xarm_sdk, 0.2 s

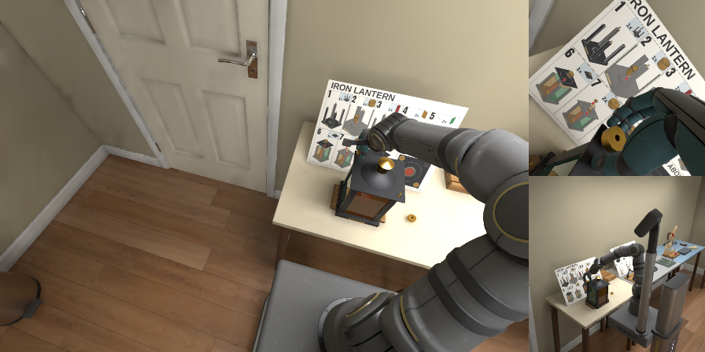R 524 31 193, -2 -2 -100, 100 -1 -2, 33, tips 13 17 104, 20 62 105, 6 62 106. Base. Head 16 56. Camera 7 179 748, 54 15 -83, 28 -96 0
arm.set_servo_cartesian([523.7, 30.8, 193.2, -178.6, 0.9, 89.3])
arm.set_gripper_position(351)
arm.move_thumb(12.9, 16.5, 104.4)
arm.move_index(20.2, 62.4, 105.2)
arm.move_middle(5.7, 62.4, 105.5)
base.move(0.0, 0.0, 0.0)
head.move(16.0, 56.1)

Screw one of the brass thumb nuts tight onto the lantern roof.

arm.set_servo_cartesian([527.2, 30.1, 197.0, -180.0, 0.2, 123.1])
arm.set_gripper_position(353)
arm.move_thumb(12.4, 16.5, 104.4)
arm.move_index(19.7, 62.5, 105.2)
arm.move_middle(5.8, 62.3, 105.5)
base.move(0.0, 0.1, 0.0)
head.move(16.0, 56.0)
